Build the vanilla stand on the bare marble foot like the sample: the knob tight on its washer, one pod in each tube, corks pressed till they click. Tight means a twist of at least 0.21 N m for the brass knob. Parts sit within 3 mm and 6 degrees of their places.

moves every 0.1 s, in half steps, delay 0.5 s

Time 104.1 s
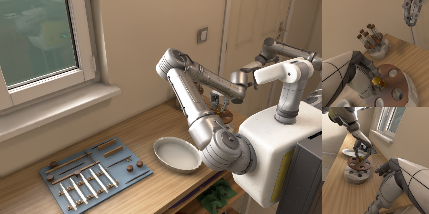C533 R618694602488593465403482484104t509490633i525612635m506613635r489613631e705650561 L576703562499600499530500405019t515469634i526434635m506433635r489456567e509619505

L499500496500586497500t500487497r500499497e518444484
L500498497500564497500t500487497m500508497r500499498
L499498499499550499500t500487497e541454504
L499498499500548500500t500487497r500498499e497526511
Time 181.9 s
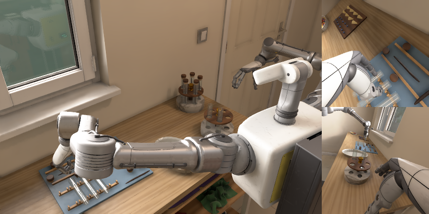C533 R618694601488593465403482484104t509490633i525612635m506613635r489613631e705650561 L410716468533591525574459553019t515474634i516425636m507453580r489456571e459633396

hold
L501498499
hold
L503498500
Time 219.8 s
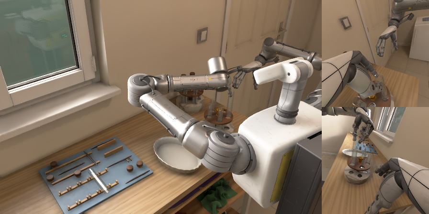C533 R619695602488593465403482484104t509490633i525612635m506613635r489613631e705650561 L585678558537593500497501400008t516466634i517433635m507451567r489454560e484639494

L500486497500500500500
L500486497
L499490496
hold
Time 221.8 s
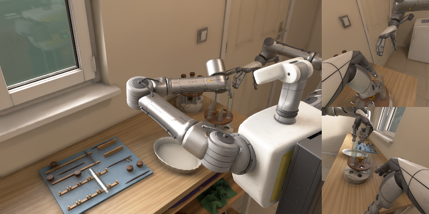C533 R618695602488593465403482484104t509490633i525612635m506613635r489613631e705650561 L585679557540592499497500400008t516466634i517433635m507451567r489454560e482641494

L500554497t504487496i502513496e499538504
L500554497t504488496i502512496
L500544497t504487496
L500530497t504487496
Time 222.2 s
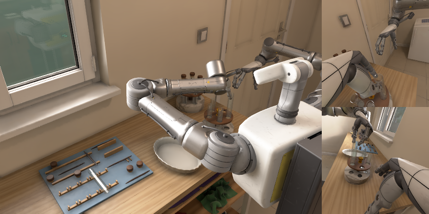C533 R619694602488593465403482484104t509490633i525612635m506613635r489613631e705650561 L585682557540592499497500400008t516466634i517433635m507451567r489454560e482644494

L500516497
L500510497t503488497
hold
Lt503485496i502517495
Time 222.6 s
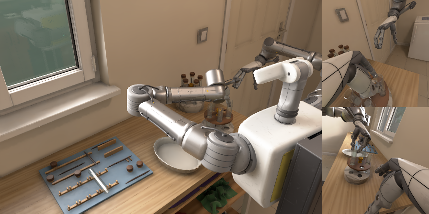C533 R618695602488593465403482484104t509490633i525612635m506613635r489613631e705650561 L585693557540592499497500400009t516467633i516432635m507451567r489454560e482652495

Lt504481495i503519494
Lt504478493i504522492
L499502496t504475491i505527490
L499494496t504472489i505530488
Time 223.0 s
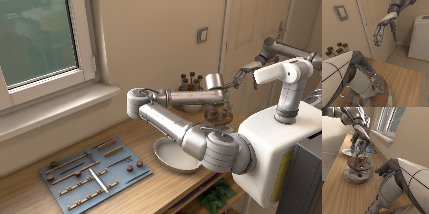C533 R619694601488593465403482484104t509490633i525612635m506613635r489613631e705650561 L585695557540592499497501400009t516467633i516432635m507451567r489454560e482654495

L500486497t505472489i504530487
Lt504475491i500527489
L500492497t504483494i501518493
Lt504488496i502512496
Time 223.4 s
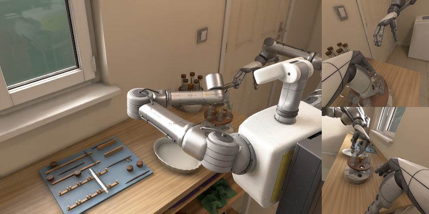C533 R619695602488593465403482484104t509490633i525612635m506613635r489613631e705650561 L585695557540592499497501400008t516466633i520432636m507451567r489454560e482654495

Lt504488496
Lt504487496
Lt504487496
L499500496
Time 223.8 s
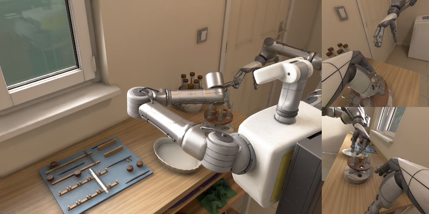C533 R619695602488593465403482484104t509490633i525612635m506613635r489613631e705650561 L585694557540592499497500400008t516467634i516433635m507451567r489454560e482653495

L499502496
L499506496
L500506497
L500506497
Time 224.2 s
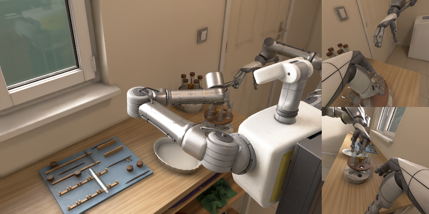C533 R618694602488593465403482484104t509490633i525612635m506613635r489613631e705650561 L585693557540592499497501400009t516467633i516432635m507451567r489454560e482653495

L500504497
L499506496
Lt503485496i502516495
Lt503482495i503519494
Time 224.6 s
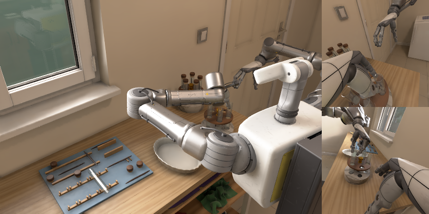C533 R618694602488593465403482484104t509490633i525612635m506613635r489613631e705650561 L585695557540592499497501400009t516467633i516432635m507451567r489454560e482654495

Lt504479493i504522492
Lt504476491i505525490
Lt504474490i505528488
L500502497t504473489i504530487
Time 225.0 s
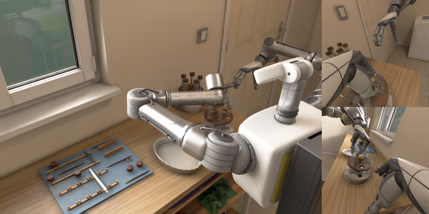C533 R619694602488593465403482484104t509490633i525612635m506613635r489613631e705650561 L585695557540592500497501400008t516466633i516432635m507451567r489454560e482654495

L500494497t504474490
L500486497t504473490
L500486497t504476491i504526489
Lt503484495i502518494
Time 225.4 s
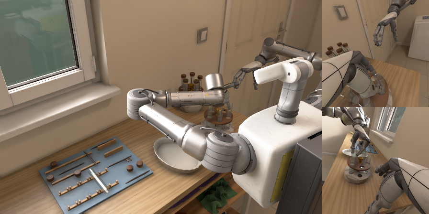C533 R618695602488593465403482484104t509490633i525612635m506613635r489613631e705650561 L585695557540592499497501400007t516465633i520432635m507451567r489454560e482655495

Lt503489497i502513496
L499498496t503489497i502513496
hold
hold
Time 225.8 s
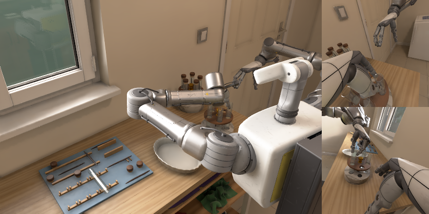C533 R618695602488593465403482484104t509490633i525612635m506613635r489613631e705650561 L585694557540592499497500400008t516466633i517432635m507451567r489454560e482653495

L499500496501500496500
L497502494503500494500
L494504494
L497504497
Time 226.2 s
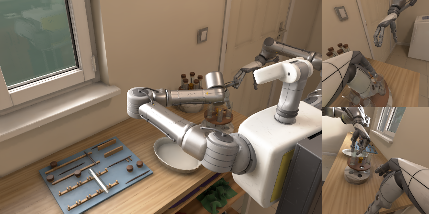C533 R618694602488593465403482484104t509490633i525612635m506613635r489613631e705650561 L585694557540592499497501400009t516467634i517432635m507451567r489454560e482653495

L500506497
L500506497
L500506497
L499504496
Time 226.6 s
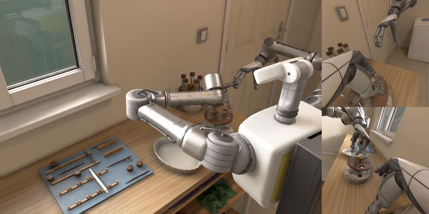C533 R618694602488593465403482484104t509490633i525612635m506613635r489613631e705650561 L584694557542591500497502400009t516467634i517432635m507451567r489454560e481655494

L499502496
hold
hold
hold
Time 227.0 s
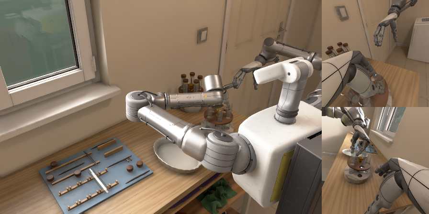C533 R619695602488593465403482484104t509490633i525612635m506613635r489613631e705650561 L585696557542591500497502400009t516467634i517432635m507451567r489454560e481657494

L500504497
L500508497
hold
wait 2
Lt501494498i501506498
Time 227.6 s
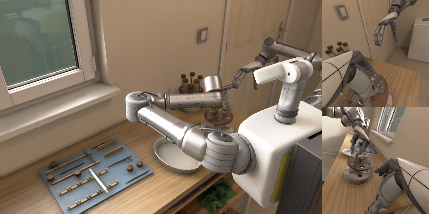C533 R619694602488593465403482484104t509490633i525612635m506613635r489613631e705650561 L585697557542591500497502400009t516467634i517432635m507451567r489454560e481658494

Lt500499500i500501500
Lt500501500i500499500
hold
Lt500501500i500499500
Li500499500
Lt499505500i500495500m500500501r500500501
Lt499506500i500494500m500500502r500502505
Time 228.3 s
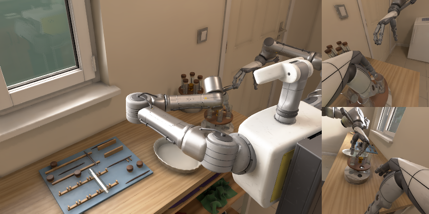C533 R618695602488593465403482484104t509490633i525612635m506613635r489613631e705650561 L585697557542591500497502400012t515469634i517430635m507451567r489454560e481658494

Lm500502508r500501506
Lm500502509r500501506
Lm500502508r500501506
Lm500500505
Lr500501503
Lm500499502
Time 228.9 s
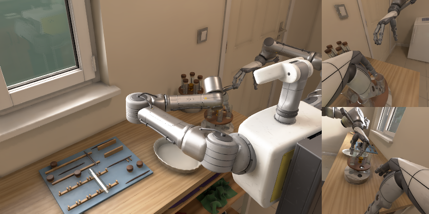C533 R618695602488593465403482484104t509490633i525612635m506613635r489613631e705650561 L585698557542591500497502400019t515474634i517425635m507451569r489455563e481658494

hold
hold
L497480497t500498500i500502500
L490458496500496500500t501491498i501509498m500500499r500500499e494460494
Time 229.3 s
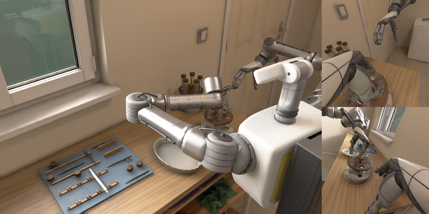C533 R618694602488593465403482484104t509490633i525612635m506613635r489613631e705650561 L585698557542591500497502400020t514475634i517424635m507453579r489456571e481658494

L459440490497486500500t500498500i500502500m500500501r500500501
L421436484492472500500t500502500i500498500
L384462475489460500500t499504501i499495501r500500501
L365496471487454502500
L357520471486450500500e440494416
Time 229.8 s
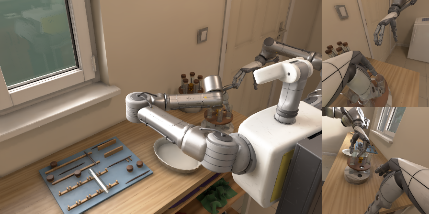C533 R618695602488593465403482484104t509490633i525612635m506613635r489613631e705650561 L584694557542591501498502400016t515472634i517426635m507453579r489456571e480655493

L356524473484450502500e450488417
L356528470486450503500
L358530467486450503500
L357528463486448503500
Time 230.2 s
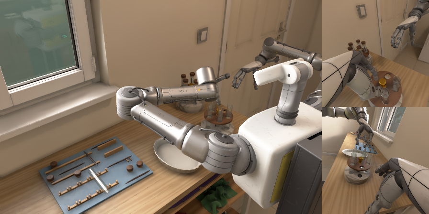C533 R618694601488593465403482484104t509490633i525612635m506613635r489613631e705651561 L563687553541591505523495403019t515474634i517425635m507453581r489457572e470647480

L360526457484448502500e474488421
L361528450484448502500
L364526444486448503500
L367528439484448504500
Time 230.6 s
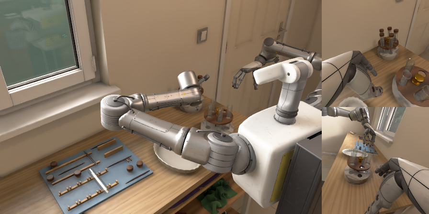C533 R619695602488593465403482484104t509490633i525612635m506613635r489613631e705650561 L534692548539592511555486418019t515474634i516424635m507453581r489457572e460646462

L368528434483448503500
L372528427484448502500e494488432
L376528420484448502500
L379526415486448503500
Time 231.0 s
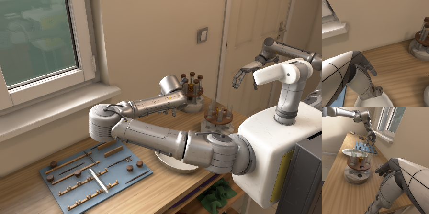C533 R618694602488593465403482484104t509490633i525612635m506613635r489613631e705650561 L502698537533593515583479448019t515474634i516424635m507453581r489457572e455644445

L382528409486448503500
L386528405484448502500
L388528403483448503500
L392526402484450502500e507492453
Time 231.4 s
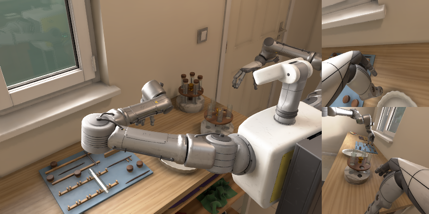C533 R618694602488593465403482484104t509490633i525612635m506613635r489613631e705650561 L479703525528595516595476479019t515474634i516424635m507453581r489457572e453642429

L393526403486450503500e507494459
L396526406486452503500e505498466
L403528410486456503500e504502476
L422532426487464502500
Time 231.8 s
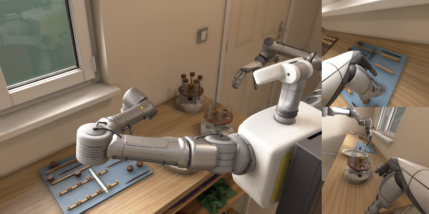C533 R618694601488593465403482484104t509490633i525612635m506613635r489613631e705650561 L456708507521596516596476516019t515474634i516424635m507453581r489457572e454641415

L442536445492474503500
L469534469496484501500
L489526489
L500512497
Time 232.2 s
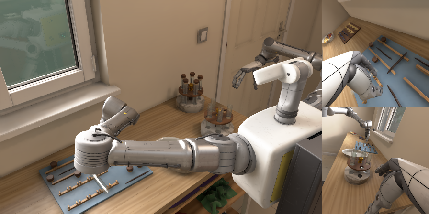C533 R618694601488593465403482484104t509490633i525612635m506613635r489613631e705650561 L434714488516598513585480549019t515474634i516424635m507453581r489457572e455640406

hold
L501498499
hold
hold
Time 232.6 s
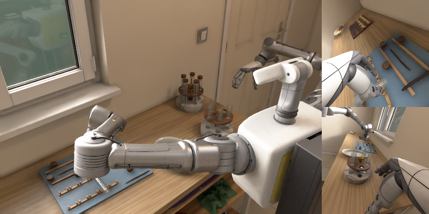C533 R618694601488593465403482484104t509490633i525612635m506613635r489613631e705650561 L426720481515598511578482560019t515474634i516424635m507453581r489457572e455642405

hold
L503498500
hold
hold
hold
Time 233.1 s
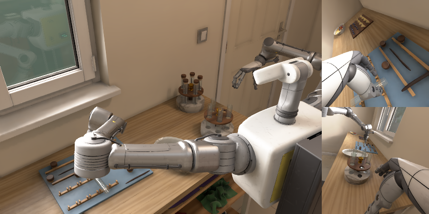C533 R618694601488593465403482484104t509490633i525612635m506613635r489613631e705650561 L426721481514598511578482560019t515474634i516424635m507453581r489457572e455642405

L501504499
L501512499
L501522499
L501528499
L500532497
L500534497
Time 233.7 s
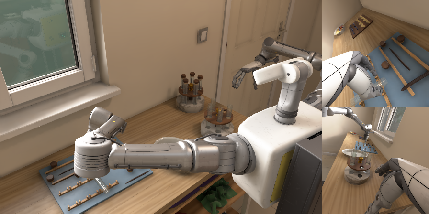C533 R618694601488593465403482484104t509490633i525612635m506613635r489613631e705650561 L426721481514598511578482560019t515474634i516424635m507453581r489457572e455642406

L500526497
L501516499
hold
hold
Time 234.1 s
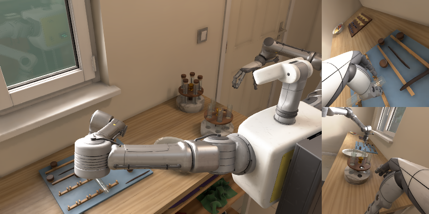C533 R618694602488593465403482484104t509490633i525612635m506613635r489613631e705650561 L426727481514598511578482560019t515474634i516424635m507453581r489457572e454644407

L501498499
hold
Lt500498500i500502500
Lt501495500i500505500
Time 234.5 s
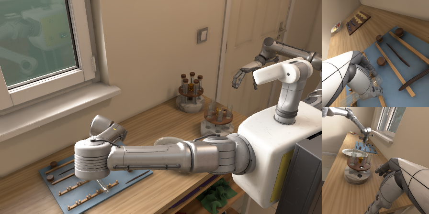C533 R618694601488593465403482484104t509490633i525612635m506613635r489613631e705650561 L426731481514598511578482560019t515474634i516424635m507453581r489457572e454646408

hold
Lt501496500i500505500
Lt500497500i500505500
Lt500501500i500502500
Lt500496499i500505499m500500498r500500498
Lt500493498i501507498m500500496r500500497
